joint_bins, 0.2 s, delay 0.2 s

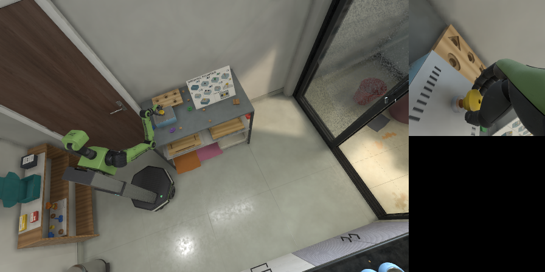R joints 38 9 107 -99 -28, 616 -251 992, 17 -41 -90, 96 29 5, 39, tips 16 21 124, 24 75 125, 7 76 125, -10 43 55. Torso joints 655. Base. Camera -193 -1074 2447, 38 22 -90, 20 -97 -16

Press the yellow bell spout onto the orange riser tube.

128 128 128 128 128 66 128 128 128 128 128 128 128 128 128 128 128 128 128 128 128 128
